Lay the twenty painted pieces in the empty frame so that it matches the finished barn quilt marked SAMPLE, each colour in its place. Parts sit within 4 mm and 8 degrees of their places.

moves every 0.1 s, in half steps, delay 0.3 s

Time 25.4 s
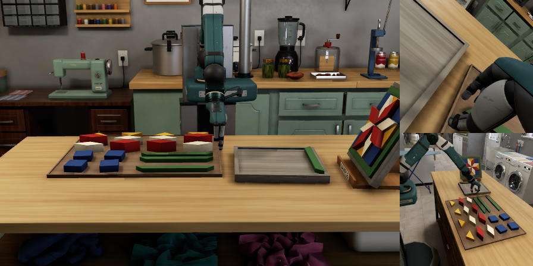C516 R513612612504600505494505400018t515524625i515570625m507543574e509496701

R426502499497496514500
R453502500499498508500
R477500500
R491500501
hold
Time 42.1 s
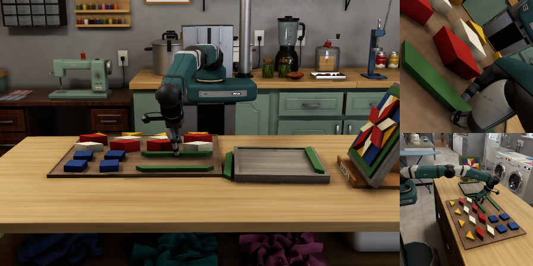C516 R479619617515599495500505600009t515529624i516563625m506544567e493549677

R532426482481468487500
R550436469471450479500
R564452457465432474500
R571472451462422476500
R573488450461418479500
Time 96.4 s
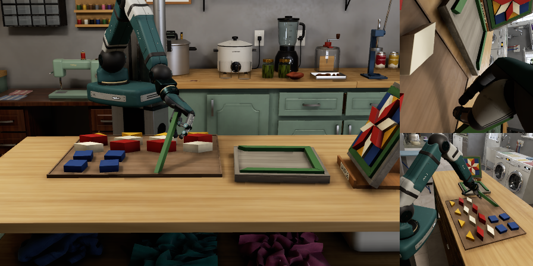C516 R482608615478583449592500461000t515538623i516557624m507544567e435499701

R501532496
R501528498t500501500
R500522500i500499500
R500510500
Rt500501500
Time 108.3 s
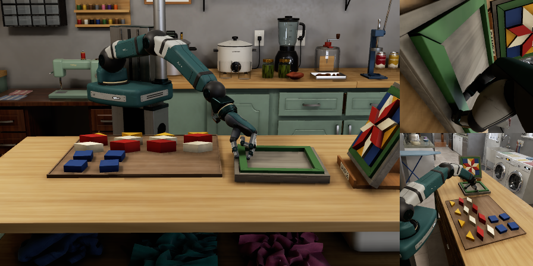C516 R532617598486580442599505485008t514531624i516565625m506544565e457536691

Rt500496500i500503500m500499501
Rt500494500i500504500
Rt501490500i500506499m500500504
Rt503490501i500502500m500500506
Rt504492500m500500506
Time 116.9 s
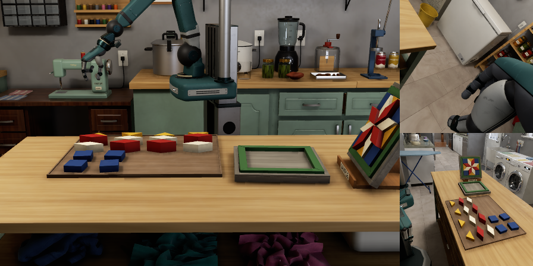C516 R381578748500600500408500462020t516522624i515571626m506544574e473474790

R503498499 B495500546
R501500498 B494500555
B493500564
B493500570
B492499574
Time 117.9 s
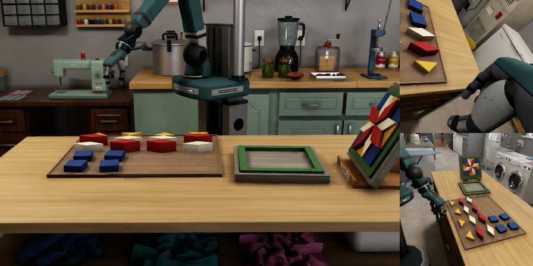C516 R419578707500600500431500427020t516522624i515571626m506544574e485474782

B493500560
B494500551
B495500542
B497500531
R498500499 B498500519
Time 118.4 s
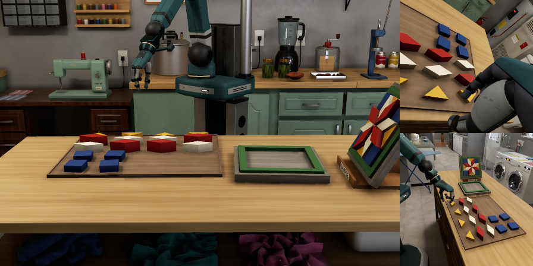C516 R445578692500600500449500414020t516522624i515571626m506544574e492474781

B499500508
R497500501 B502500509
B507500521
R501502498 B511500537
B515501551
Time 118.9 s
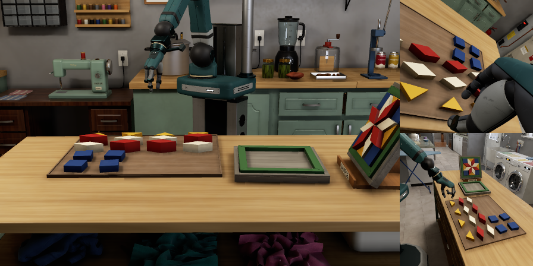C516 R455578687500600500457500410020t516522624i515571626m506544574e495474780

R503500499 B518501561
B520501568
B520501571
B520501572
B520501569
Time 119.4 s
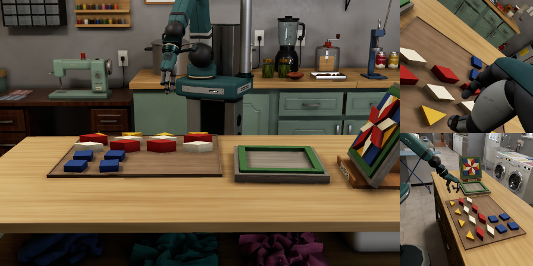C516 R476578672500600500476500403020t516522624i515571626m506544574e496474770

B518501563
B515501553
B512501541
R499498502 B508500527
B503500511
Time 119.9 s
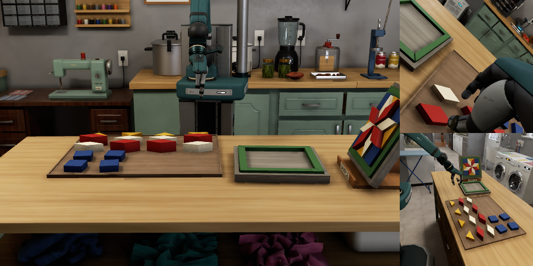C516 R503578659500600500499500400020t516522624i515571626m506544574e500474761

R497500501
hold
hold
hold
hold
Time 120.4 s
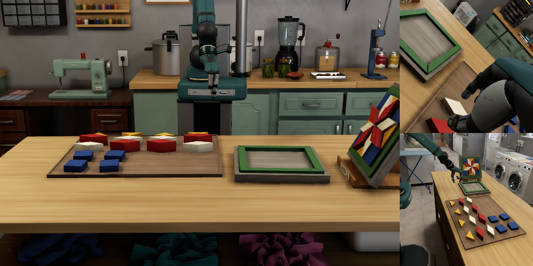C516 R511578657500600500505500400020t516522624i515571626m506544574e502474757

hold
Rt499497501i500504501m500500503
Rt499488502i502515502m499503519
Rt500476501i505527501m498523542
Rt500472499i508529498m497546546
Rt500477497i506520496m501556531
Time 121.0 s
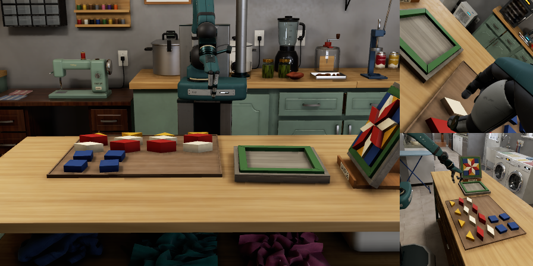C516 R511578657500600500505500400026t515519625i516576627m506543580e502474757

Ri504509497m502537511
Rm503523500
hold
hold
R498494499t500503501i500498500m500495500
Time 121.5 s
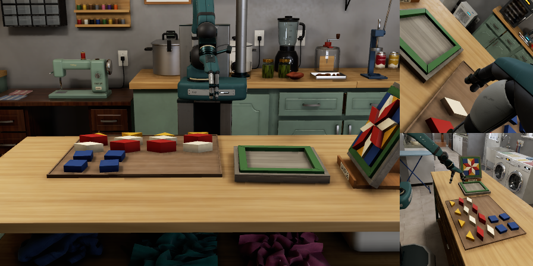C516 R511578657500600500505500400096t515489623i523602626m506600626e502474757

R495488502t500515501i500491500m500488500
R481482506499500504500m500488500
R464482512500500506500t500512500m500488500
R444488518499502508500t500509500i501494499m500488500
R426494522498502512500t500512500i501491499m500488500
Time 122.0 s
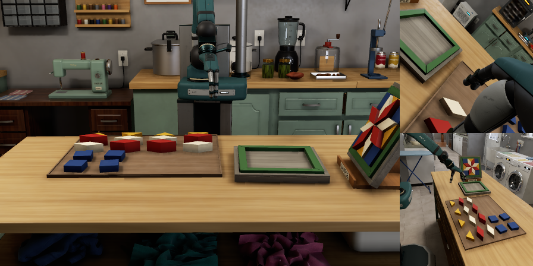C516 R509576657499600499505499400079t515500625i523593627m507596625e502474759

R417498523499502515500t500511500i500490500m500489500
R414502526501502515500t500503500i500490500m500495500
R415504524501502515500t500502500i500495500m500496500
R419510524499504515500t500499500i500500499m500499500
R434524518500504511500t501505500i500499500m500497500
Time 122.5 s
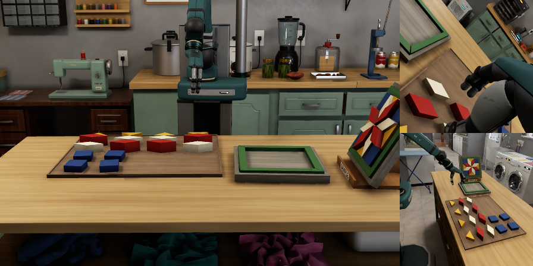C516 R490574663488599498503499400051t515514625i524581626m507580625e501473765

R448540515501502509500t501500500m500499500
R462556510502502507500t500504499i500496500m500497499
R471564509t500500499i500499500m500501500
R476568506501500504500m500501500
R478568507501500504500t500499500
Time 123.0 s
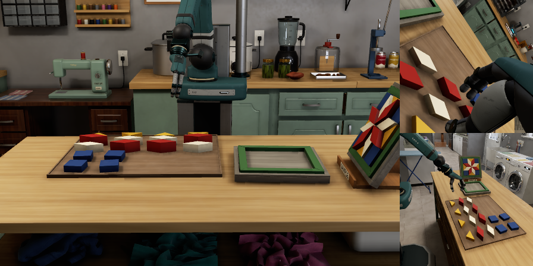C516 R475580667479598499501499400047t515515625i524579625m507577625e499473764

R478570507501500504500
R479568505
R481564506499502504500
R483558506
R487544506501500503500
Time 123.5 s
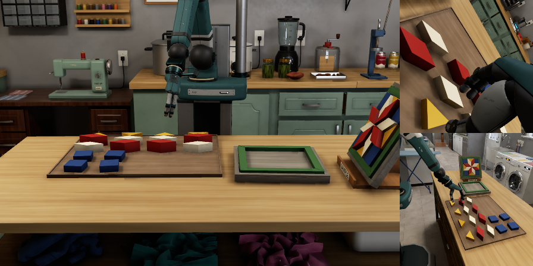C516 R469601669476597500500500400047t515516624i524578625m507578625e493477746

R490528503
R495512502
hold
hold
hold
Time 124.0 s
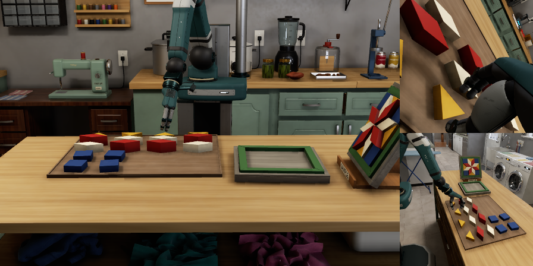C516 R466611670474597500500500400047t515516624i524578625m507578625e489481737

R500510500
R500522500
R501530498
R500534500
R500528500
R500518500
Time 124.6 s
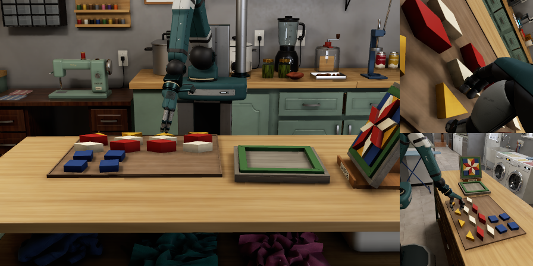C516 R466614670474597500500500400047t515516624i524578625m507578625e488483733

R500508500
hold
hold
hold
hold
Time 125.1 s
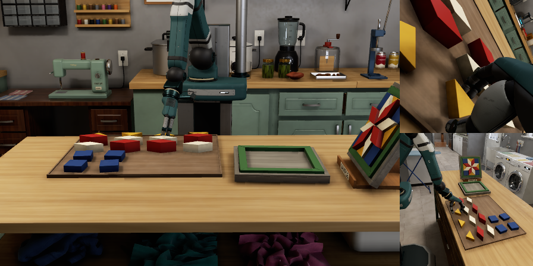C516 R466620670474597500500500400047t515516624i524578625m507578625e486486729

Rt500505500i500495500m500495500
hold
Ri500495500
Rt500504500i500495500m500495500
Ri500495500
Rt500499500i500499500m499500500
Rt500503500i500499500m500500499
hold
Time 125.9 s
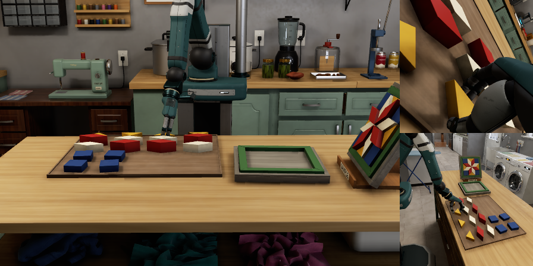C516 R466620670474597500500500400038t515520624i524572625m507573625e486486729

Rt500504500i500498500m500498500
Rt500503499
Rt500503499i500498499m500497500
Rt500503500i500498500
hold
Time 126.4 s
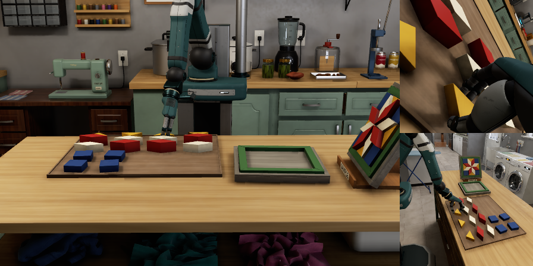C516 R466620670474597500500500400033t516522624i524570626m506572625e486486729

Rt500501500i499500500m500499500
Rt500497500i500504500m500503500
Rt499493500i500508500m500506500
Rt499492500i500509500m500507500
Ri500506500
Rt500497500
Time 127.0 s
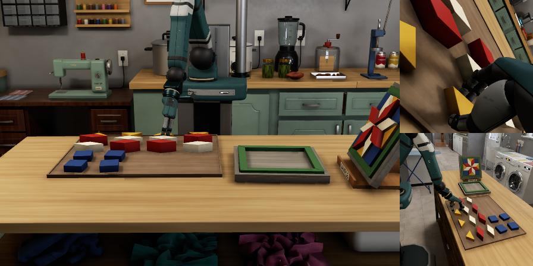C516 R466620670474597500500500400033t516523624i524570625m506571625e486486729

Rm500501500
hold
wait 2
R500492500499500502500
R499480502499496504500
R498470506498486512500
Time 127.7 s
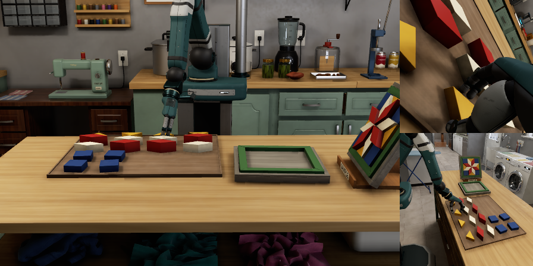C516 R466620670474597500500500400047t515516624i524577625m506578625e486486729

R495466507499478521500
R494472506498478523500
R496482505498482518500
R497492503498490510500
R499498502501496504500
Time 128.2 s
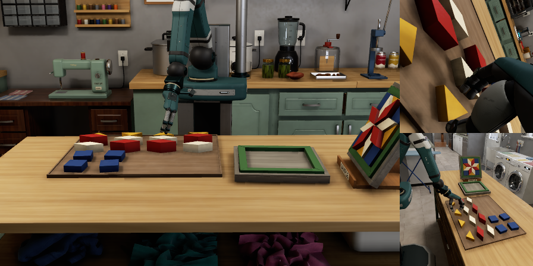C516 R465613670464593495511499401047t515516624i524577625m506578625e488483734

hold
hold
R500510500
R498522499
R499530497
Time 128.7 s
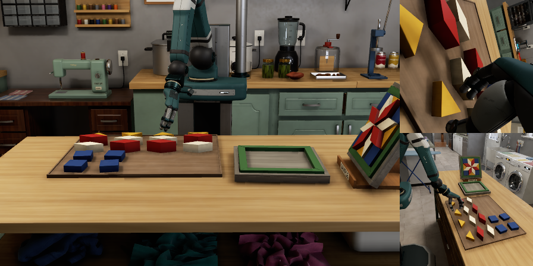C516 R464611671458590492518500402047t515516624i524577625m506578625e489481736

R500534500
R502528501
R500518500
R500510500
hold
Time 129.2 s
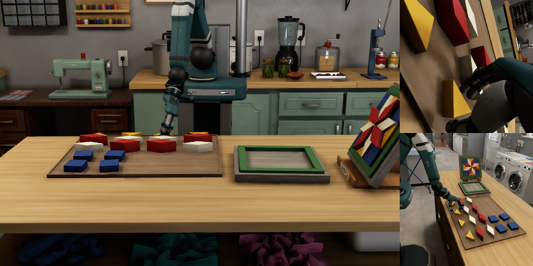C516 R464619671458590492518500402047t515516624i524577625m506578625e486486729

hold
hold
hold
hold
R498500499
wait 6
Rt500505500i500495500m500495500
hold
Rt500505500i500495500m500495500
Rt500504500i500495500m500495500
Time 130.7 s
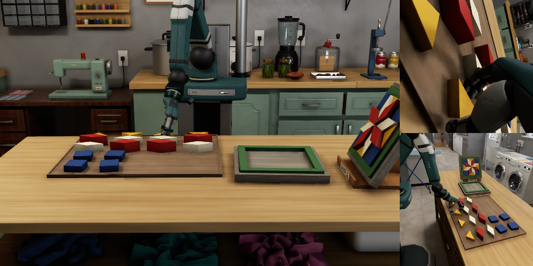C516 R464620671458590492518500402047t515516624i524577625m506578625e486487727

Rt500499500i500498500m500495500
Rt500503500m500499500
hold
Rt501506499i500498499m500499499
hold
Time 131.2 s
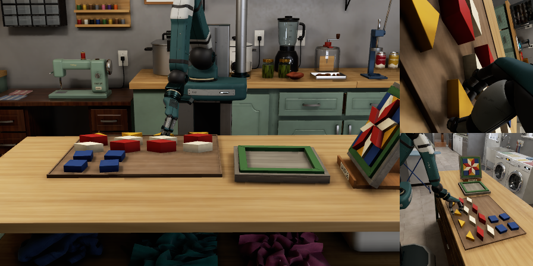C516 R464620671458590492518500402037t515519624i524572626m507572626e486487727

hold
R500494500
R500486500
R503476499
R506468494500498500500
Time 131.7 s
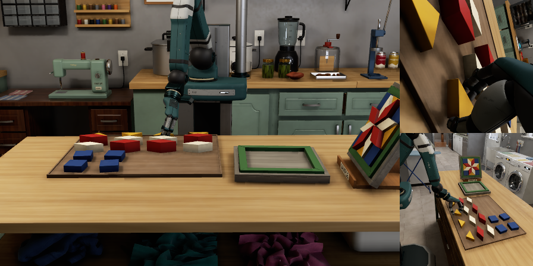C516 R464619671458590492518500402037t515520624i524572625m507572625e486486728

R520462486500494500500
R534458476500490500500
R551464465500484500500
R563474455500480500500
R572484449500480500500
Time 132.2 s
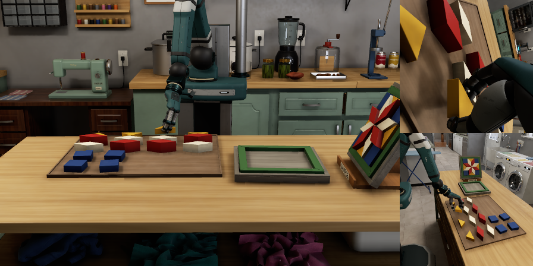C516 R468611668458590490522500403037t515520624i524572625m507572625e491481736

R577492445500480500500
R580498444500480500500
R582500445500480500500
R584500445500480500500
R583500447500482500500
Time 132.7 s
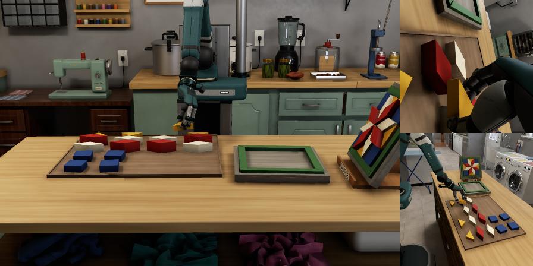C516 R486607654460590483540500409037t515520624i524572625m507572625e497482733

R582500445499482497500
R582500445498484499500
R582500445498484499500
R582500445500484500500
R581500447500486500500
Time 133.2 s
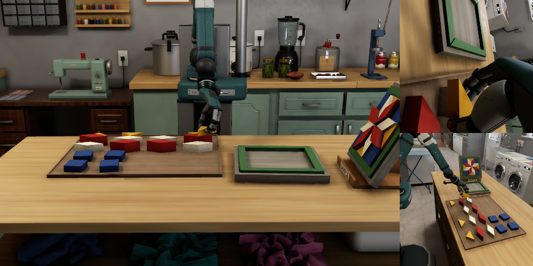C516 R507607639464590476555500417037t515520624i524572625m507572625e504486726

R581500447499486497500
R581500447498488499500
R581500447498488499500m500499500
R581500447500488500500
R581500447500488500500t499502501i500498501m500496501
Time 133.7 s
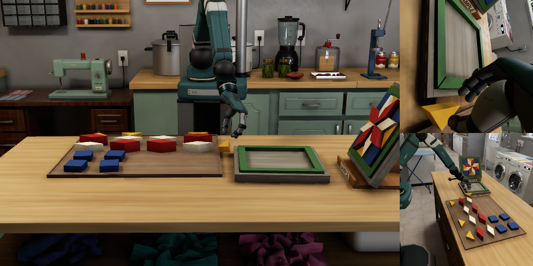C516 R529607624467590472566500425031t516524624i524570625m507570625e512493717

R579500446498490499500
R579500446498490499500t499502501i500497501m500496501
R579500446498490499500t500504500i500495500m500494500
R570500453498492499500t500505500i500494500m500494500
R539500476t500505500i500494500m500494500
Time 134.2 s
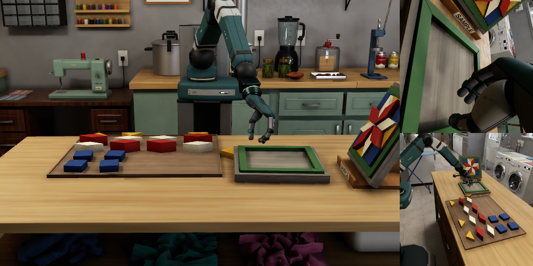C516 R550607609470590469574500432026t515526624i524568626m506566626e521503709

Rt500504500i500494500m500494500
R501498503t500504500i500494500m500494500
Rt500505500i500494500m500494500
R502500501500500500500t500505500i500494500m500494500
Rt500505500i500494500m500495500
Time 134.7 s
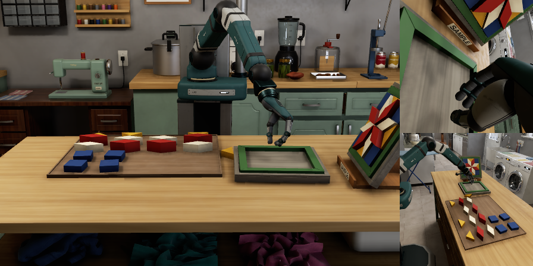C516 R559607603472590467576500435012t515532624i524560626m506558626e525509705

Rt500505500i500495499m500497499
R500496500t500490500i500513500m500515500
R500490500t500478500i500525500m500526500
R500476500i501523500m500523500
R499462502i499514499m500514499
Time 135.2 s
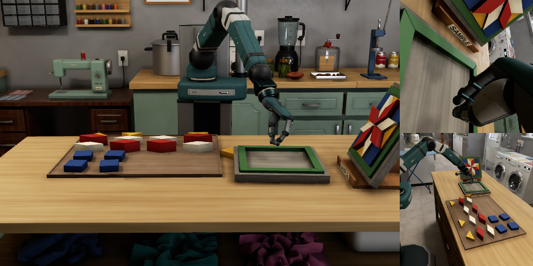C516 R559606603472590467576500435001t515537625i524553626m507554626e525509706

R497452501
R495446502503502499500
R482444508507506498500i500501500
R467440516512512496500
R451444523519518494500
